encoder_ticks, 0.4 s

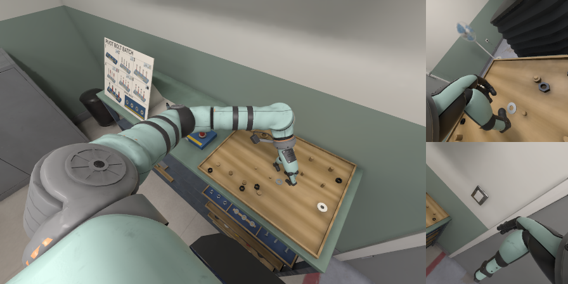R joints 104 99 -51 106 140 -117 75, 406 -353 507, 0 0 -100, 100 0 0, 81, tips 13 -10 103, 18 89 104, 3 90 105. L joints 56 39 -56 86 123 -88 -44, 438 75 51, 0 0 -100, 43 90 0, 20, tips 14 -17 90, 14 -62 92, 5 -37 62. Torso joints 279. Base. Head 40 47. Camera 99 49 582, 45 44 -77, 64 -76 -6
3226,3176,1467,3250,3638,716,2898,81,13,-10,103,18,89,104,3,90,105,2690,2490,1413,3026,3449,1052,1552,20,14,-17,90,14,-62,92,5,-37,62,279,0,0,2048,2505,2582

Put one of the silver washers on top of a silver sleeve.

3226,3176,1467,3249,3638,717,2898,81,13,-10,103,18,89,104,3,90,105,2685,2481,1411,3015,3443,1052,1538,19,14,-18,90,14,-62,91,5,-37,62,279,0,0,2048,2505,2582
